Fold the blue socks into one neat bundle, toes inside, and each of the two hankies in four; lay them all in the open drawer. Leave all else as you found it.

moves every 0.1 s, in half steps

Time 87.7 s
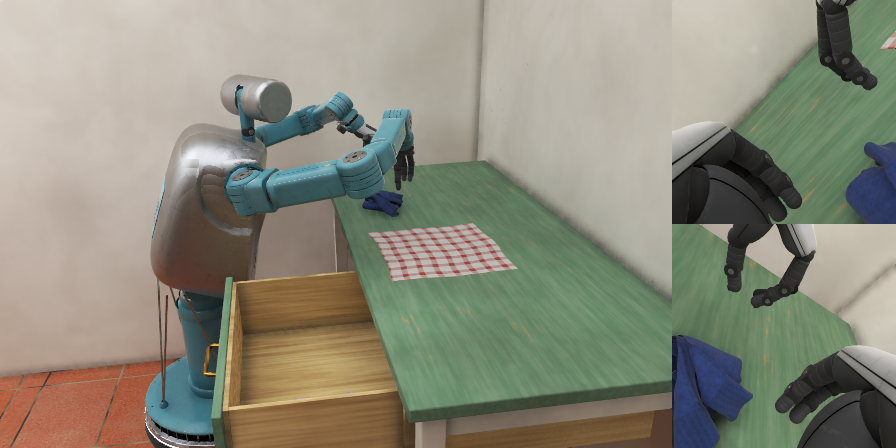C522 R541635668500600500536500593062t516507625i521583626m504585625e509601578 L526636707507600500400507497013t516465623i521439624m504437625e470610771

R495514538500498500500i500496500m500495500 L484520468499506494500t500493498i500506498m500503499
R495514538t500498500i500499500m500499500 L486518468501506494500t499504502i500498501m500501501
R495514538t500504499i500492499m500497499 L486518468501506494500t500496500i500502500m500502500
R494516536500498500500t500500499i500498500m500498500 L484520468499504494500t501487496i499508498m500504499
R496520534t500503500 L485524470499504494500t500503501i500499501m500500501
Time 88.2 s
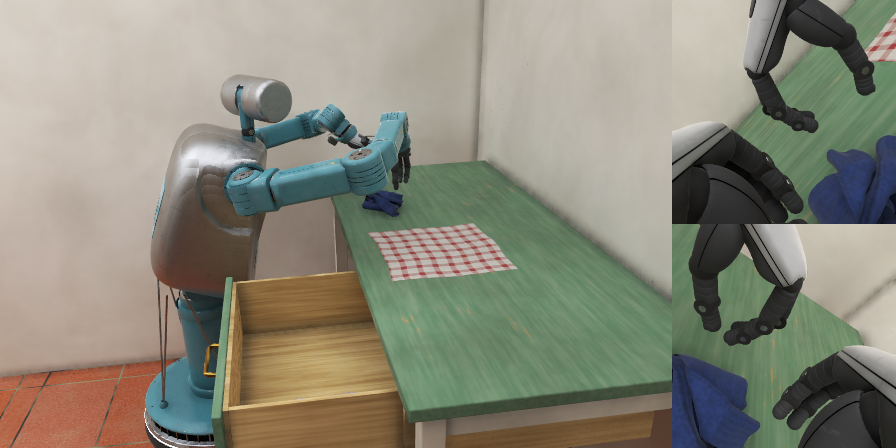C522 R540640678500600499535501594050t516513624i521578625m504580625e512602586 L522641699512599500401512501002t516459622i521444624m504440624e472613768

R496522532500498500500t500501500 L485526472501504494500i500496501m500499501
R496528530 L487530476501504494500
R495534526 L488534480498504496500
R498540516e505510511 L493538487
R499542508 L499540494500502498500e500518502
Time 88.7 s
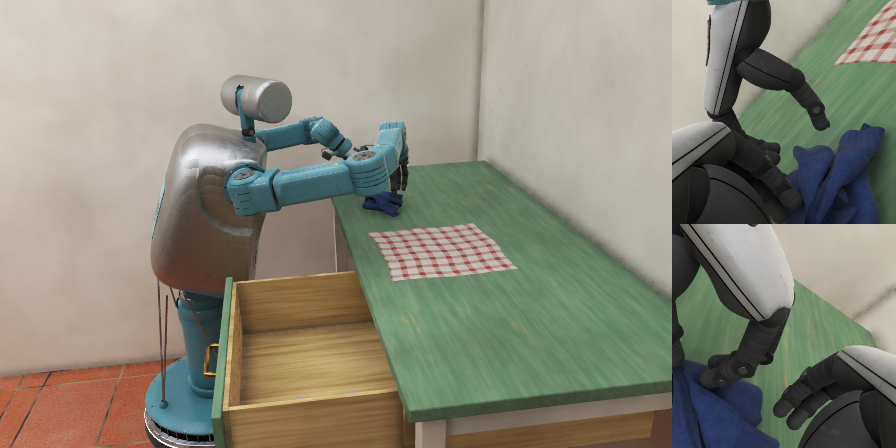C522 R539647684500600499534501594050t516514624i521579626m504580625e514605592 L520649694516599499401516504016t515469625i521438625m504438626e474618766

R500540502 L500538498
R498536500 L500534500
R500524498 L500522500
R502510498
Lm500499500
R500500500
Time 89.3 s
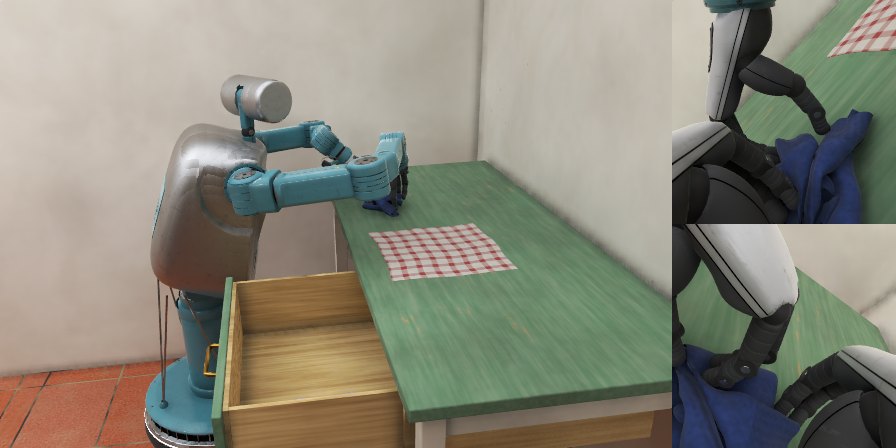C522 R539655684500600500534500594050t516514624i521579626m504580625e514608591 L520655694517599499402517505016t515469625i521438625m504438625e473622767

hold
Li501499501
hold
hold
Lt499500499m500499500
Li500499500
hold
hold
Lt500500501m500499501
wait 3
Rt499502500i500498500m500498500
Rt499505500i500495500m500495500
Ri500495500m500495500
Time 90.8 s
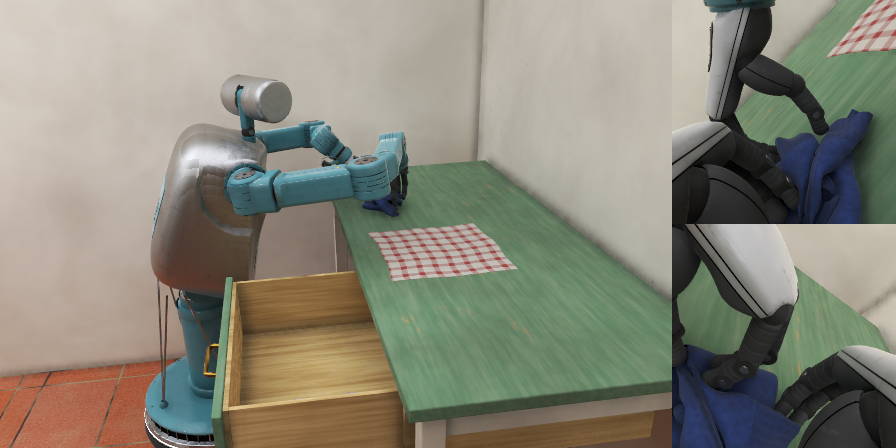C522 R539655684500600500534500594044t515517624i521576626m504576625e514608591 L520655694517599499402517505016t515468625i521438626m504437625e473622767

Rt500505500i500494500m500495500
Rt500504500i500494500m500495500
Rt500504500i500494500m500495500
Rt500504500i500494500m500495500 Li499499500
Rt500504500i500494500m500495500
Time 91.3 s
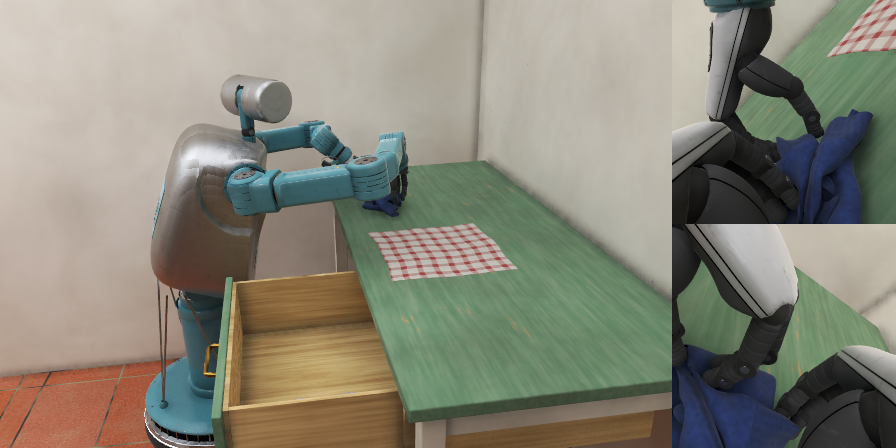C522 R539655684500600500534500594030t515523624i521568626m504569625e514608591 L520655694517599499402517505016t515468625i521438625m504437625e473622767

Rt500504500i500494500m500495500 Lt501501500m500500501
Rt500504500i500494500m500495500 Li500499500m500500501
Rt500505500i500493500m500495500 Lm499500500
Rt500505500i500493500m500495500 Li501499500m500500499
Rt500505500i500493500m500495500
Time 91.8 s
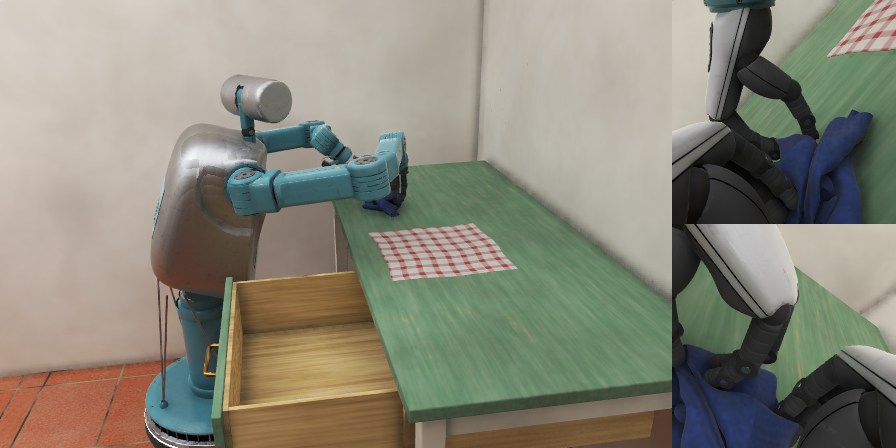C522 R539655684500600500534500594015t515529624i521558626m504561626e514608591 L520655694517599499402517505016t516469624i521438625m504438625e473622767

Rt500505500i500493500m500494500
Rt500505500i500493499m500494500
Rt500505500i500492499m500494500 Lm500499501
Rt500505500i500493499m500494500
Rt500506500m500494500 Lt499500500
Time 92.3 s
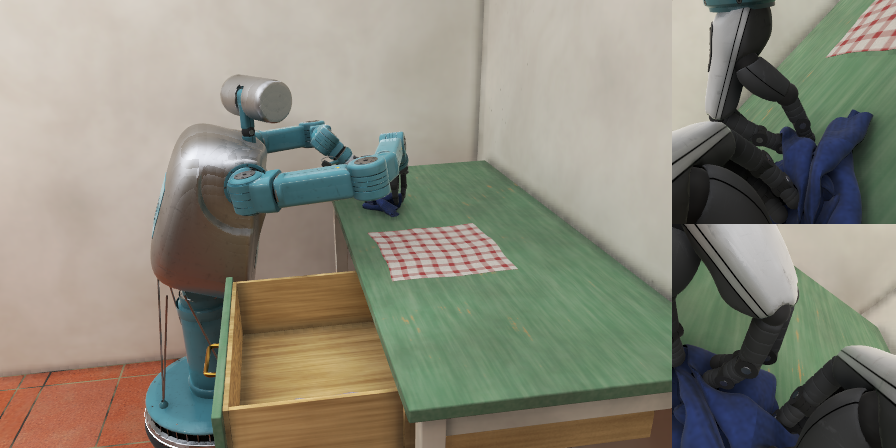C522 R539655684500600500534500594002t515534625i521551626m504553626e514608591 L520655694517599499402517505016t516469624i521437625m504438625e473622767

Rt500507500m500494500
Rt500505499i500497499m500498499
Rt501511497i499494498m500496498 Li500500501
Rt501515495i499491496m500494497
Rt502517495i498490496
hold
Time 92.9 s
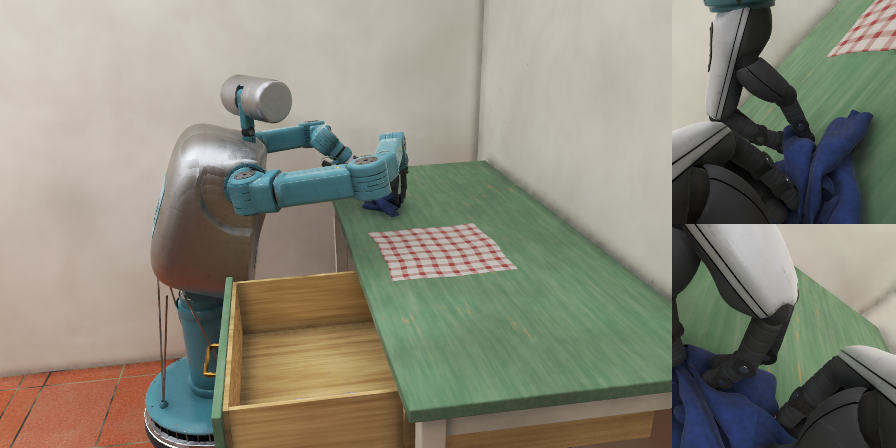C522 R539655684500600500534500594000t515535626i521550626m503550626e514608591 L520655694517599499402517505016t515469624i521438626m504438625e473622767

Lm500499500
hold
Lt500500499
R500498500 Li500499500
R495488493500506500500
R490474487500514500500
R481470478500522500500 Lt500500501i500499500
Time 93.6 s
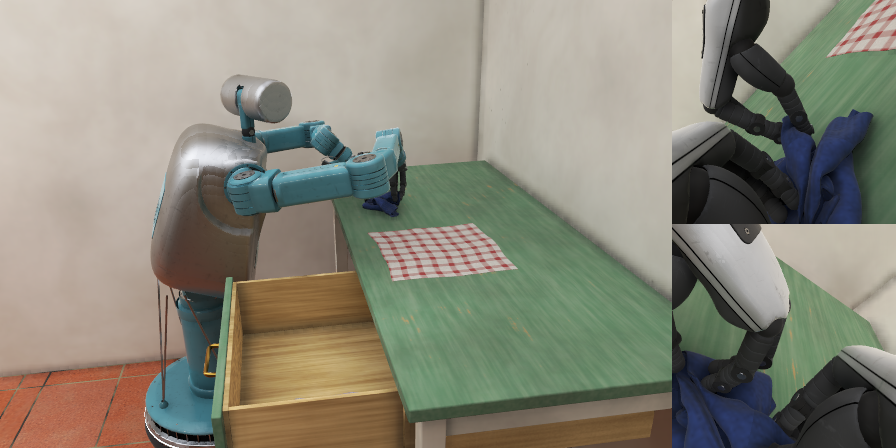C522 R538651682500600500540500591000t514535626i520550626m503550626e513606590 L520655694517599499402517505016t515469623i521438626m504437625e473622767

R475476471500530500500 Lt500498500i500503499m500501500
R472484464500534500500 Lt501493498i500507498m500503499
R470492464500536500500 Lt500500501i500499500m500500501
R472500464500536500500e487478476 Lt500502501m500499501
R474506467500532500500t502516495e488482480 Li500496501m500498501
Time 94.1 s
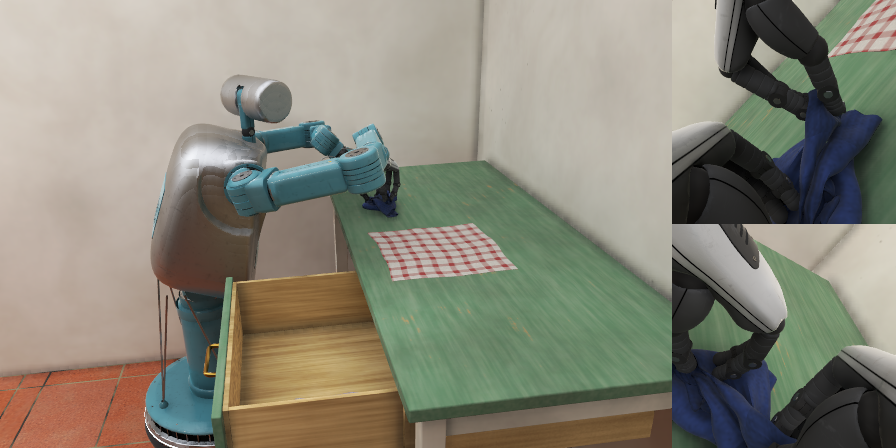C522 R530648673501600500567500575000t514535626i520550626m503549626e510600582 L520655693517599499402517505014t515468624i521439625m504438625e473622767

R477516473500526502500i500489496 Lt500502501
R484524480500520502500
R491518489 Lt500501500
Lt500500499
hold
hold
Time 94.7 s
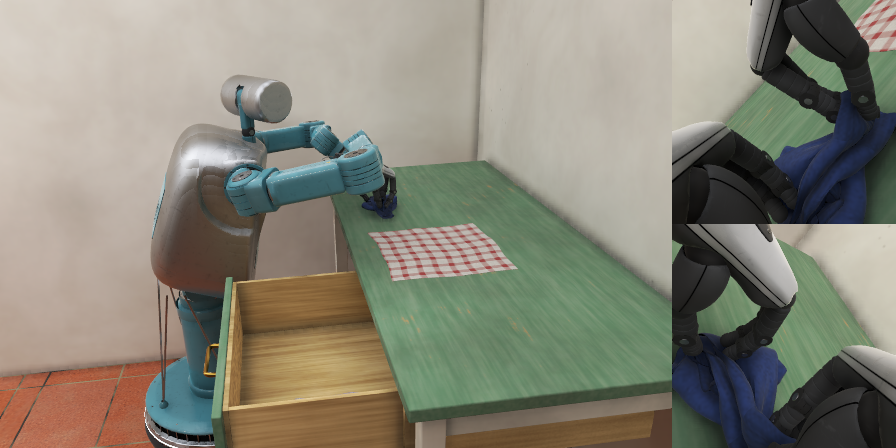C522 R527652670500600500575500566000t515535626i522550626m503549626e509600580 L520655693517598499402517505017t515469624i521437625m504437626e474622767

hold
hold
R500500500500502500500 Lm500500499
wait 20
Li499500500
hold
hold
hold
Li501500500
hold
hold
hold
hold
hold
hold
hold
hold
hold
hold
hold
hold
hold
hold
Li499500500
Lm500500501
hold
hold
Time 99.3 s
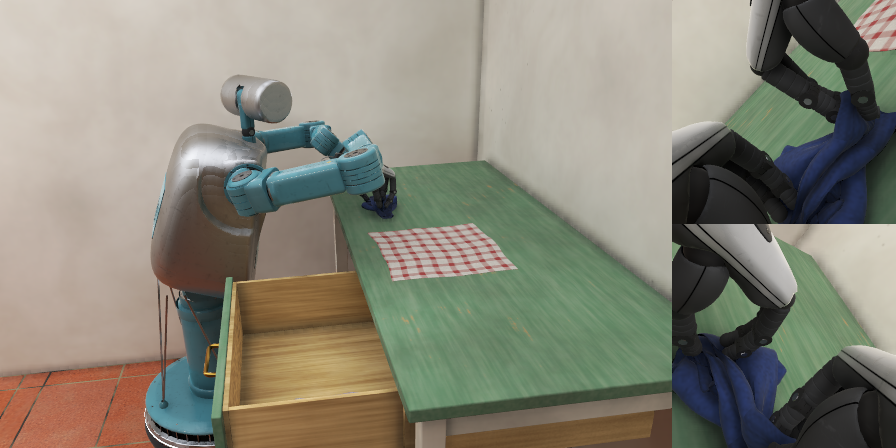C522 R527652670500600500575500566000t515535626i522550626m503549626e509600580 L520655693517599499402517505017t515469624i521438625m504437626e474622767

Li500500501
R500502500t501513496i498493497m501498498
Rt501500498i500508501m500511500
Rt500485499i500523501m500523500
Rt500480499i500528500m500527500
Rt500480500i499524498m501518500 Li500500499
Rt500490500i499513498m501510499
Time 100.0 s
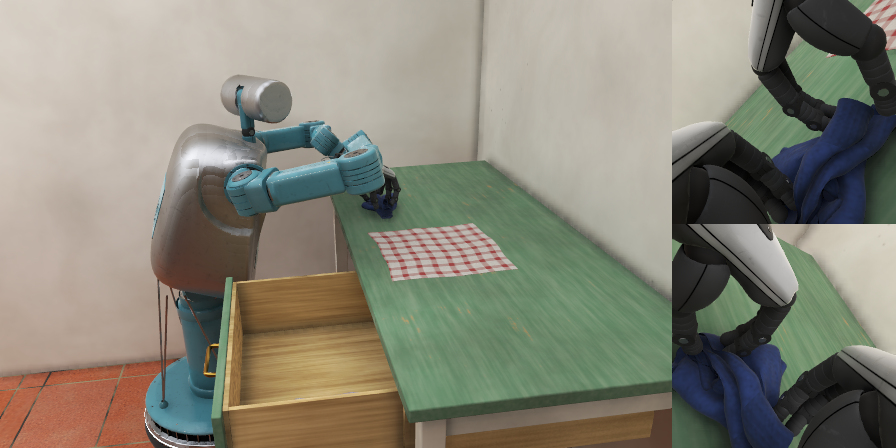C522 R527652670500600500575500566042t515518625i521575626m504575626e509600580 L520655694517599499402517505017t515469624i521438626m504437626e473622767

hold
Ri500501500 L500502500i501500500
Lt500499500
hold
hold
R500502500 Lm500500499
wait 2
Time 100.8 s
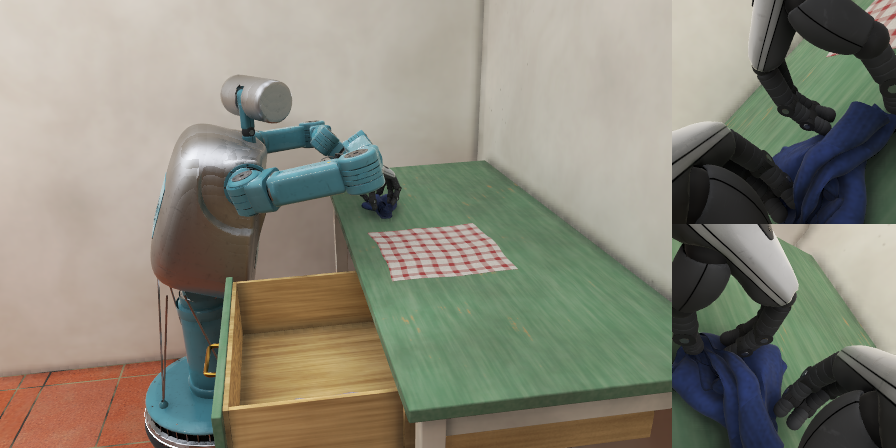C522 R527652670500600500575500566050t515514625i521580625m504579625e509600580 L520655694517599499402517505016t515469624i522437625m504437625e473622767

R500502500
hold
Li499501500m500500501
R500502500
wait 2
R502502500
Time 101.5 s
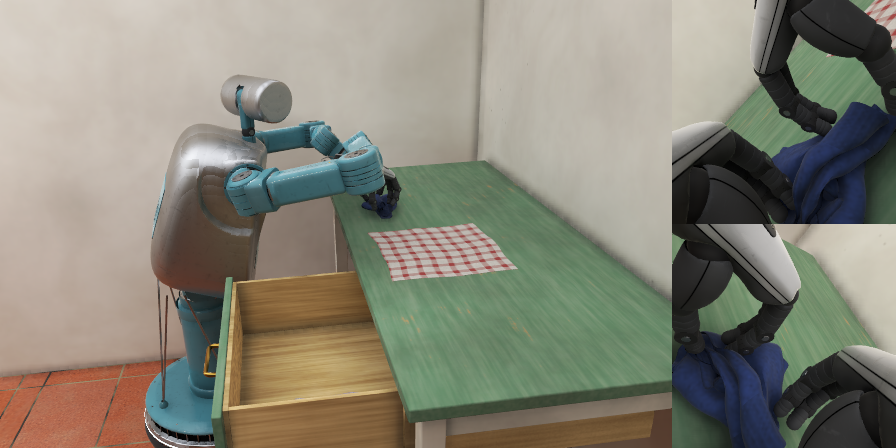C522 R527653670500600500575500566050t515514625i521580625m504579625e509601580 L520655694517599499402517505016t515469624i521438625m504437625e474622767

hold
hold
R500500498 Li501501500
R501494494t500495500i500505500m500506500 Lt500503501i501497500m500497500
R502484486t500489500i500510500m500511500 Lm500496500
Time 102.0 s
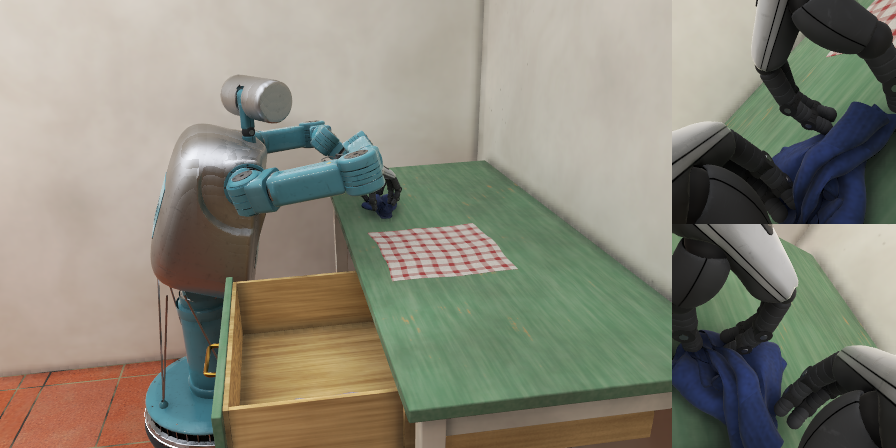C522 R527652669500600500575500566055t515512625i521582626m504582625e509601579 L520655694517599499402517505018t515470624i521437625m504436625e474622767

R502476480t500484500i500515500m500516500 Lt500503500i500496500m500497500
R503468474t500482500i500517500m500517500 L500500500m500498500
R503460476t500486499i500514499m500514500 L500488500
R502454480 L500464500i500498500
R497454488e487474490 L495446505500500504500m500501500
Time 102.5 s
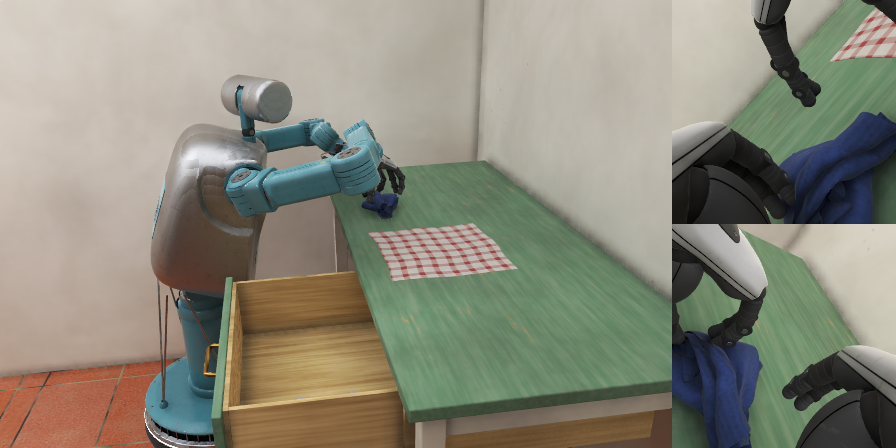C522 R528642663500600500575500566096t515491624i521603625m504603625e506598574 L520650694517599499402517505023t515472624i521434625m504434625e474620767

R491458493 L484438514501500508500i500499500m500501500
R480464496500502500500 L470432529501500512500t500506500i500495500m500495500
R468468494500504500500 L459428539502500518500t500512500i500490500m500488500e475450525
R466474496498504500500 L455434541502500520500
R472478497500504500500 L462446534500500516500
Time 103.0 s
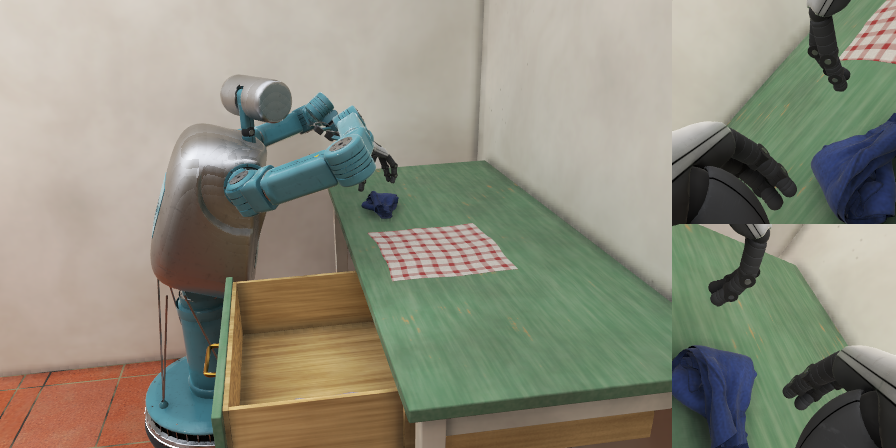C522 R521634662500600500577500564096t515491624i521603625m504603625e503592573 L510633702503600500400503505043t515482624i521424625m504424625e469609771

R482488498 L477468523501500510500
L491486511501500506500
hold
hold
hold
hold
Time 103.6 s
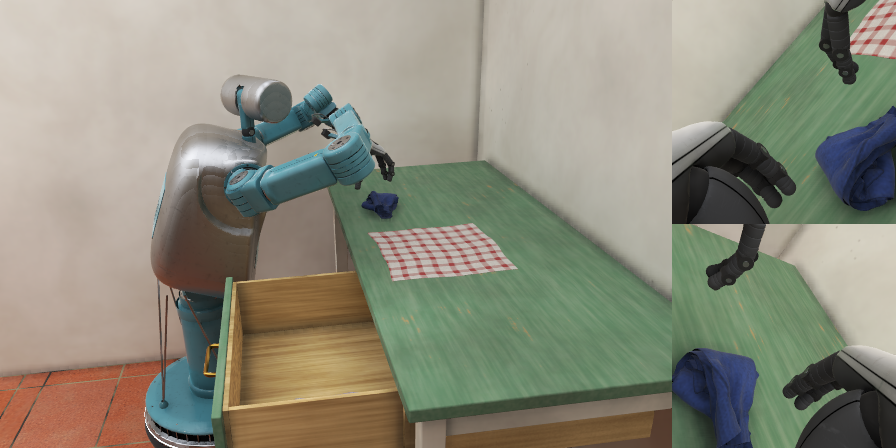C522 R519632662500600500577500563096t515491624i521603625m504603625e502591572 L508630704499600500400499505046t515484624i521423625m504423625e467606773

R503502510500508500500t501497499i500502499m500503500 L515496512
R507506523500516500500 L529492528500498500500
R512508538498524500500 L545486546
R513510544500532500500t500499500i500501500 L556482557500498500500
R516512548500536500500 L563480564
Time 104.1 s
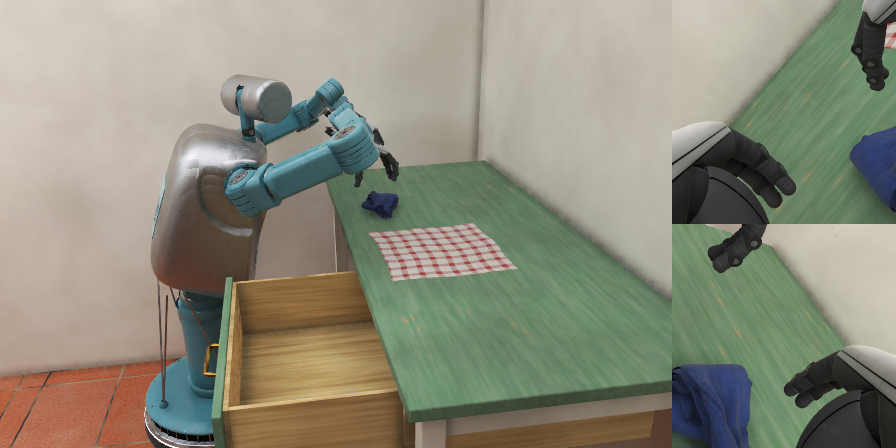C522 R522634670499600500589501546096t515488623i521606624m504606625e506588583 L518627714499600500400499504046t515484624i521423625m504423625e465607775

R516514550500538500500e511480578 L565480564500498498500
R516518552500538500500e506482583 L565480564e491496507
R516520550500536500500 L561478564500498498500
R513526542500530500500 L554480555500498498500
R512534534500524500500 L545486544
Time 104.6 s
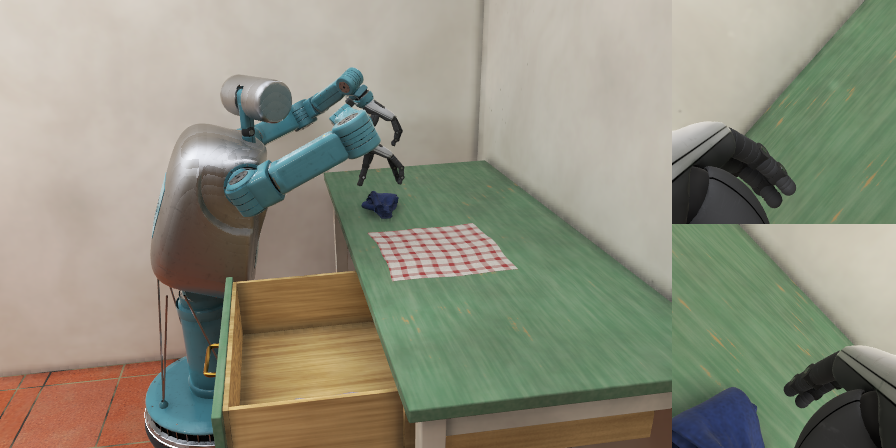C522 R526639681499600500598501519096t515488623i521606624m504606625e508585603 L533622729500600500400500502046t515484624i521423625m504423625e464607776

R509544525500518500500 L533490530500498500500
R504548517500512498500 L520492521
R501552508500506498500 L509496509
R500552502e507518511 L504500502
R500552500
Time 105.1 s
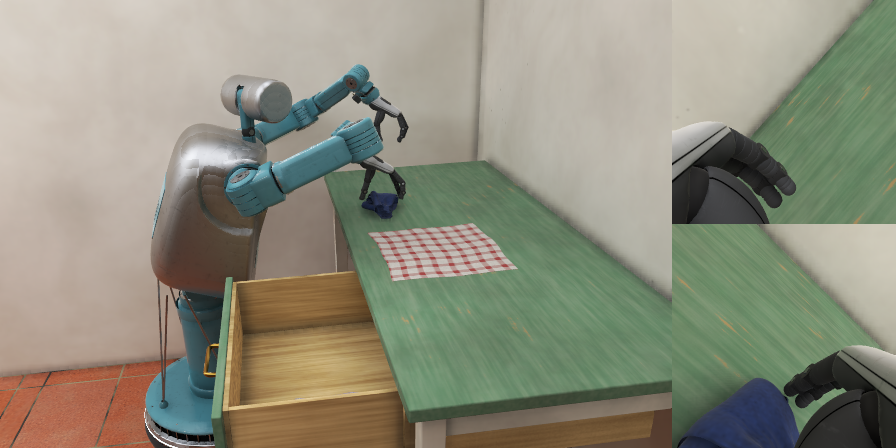C522 R527653685499600500600501509096t515488623i521606624m504606625e510590611 L538620734499600500400499502046t515484624i521423625m504423625e465606775

R500544500
R500528500
L500500500
hold
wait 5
Rt500506501i500491501m500495500
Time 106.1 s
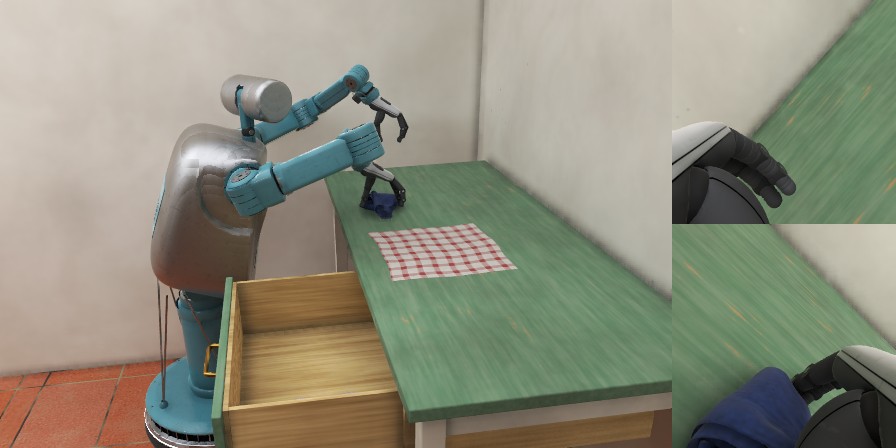C522 R527658685499600500600501509096t515488623i521605624m504606625e511593612 L538620734500600500400500502046t515484624i521423625m504423625e464606775

R500502500t500511501i500486501m500490500
R500504500t500513501i500485501m500488500
R500504500t500511501i500488500m500488500
R500504500i500488500m500488500
R500504500t500505498i500488500m500488500
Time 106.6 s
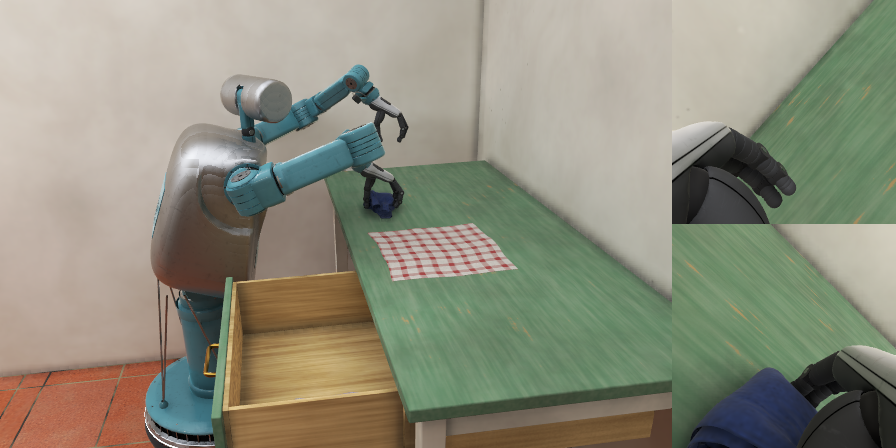C522 R527659685499600500600501509068t515503625i521584625m504588625e511593612 L538620734500600500400500502046t515484624i521423625m504423625e464606775

Rt500508499i500488500m500488500
R500502500t500510500i500495500m500488500
R500504500t500512500i500495500m500495500
Rt500506500i500499500
Rt500505500i500494500m500499500
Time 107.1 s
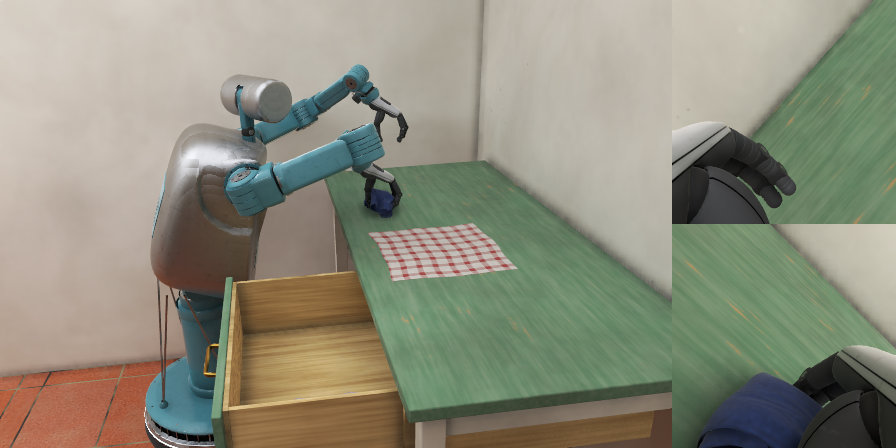C522 R527659685500600500600500509048t515514624i521577625m504577625e511594612 L538620734500600500400500502046t515484624i521423625m504423625e464606775

Rt501510499i500489499m500495499
Rt501516498i500485498m500492499
Rt501516497i500487497m500492498
R498502500t501513498i500489498m500492499
Rt500510498i500491498m500493499
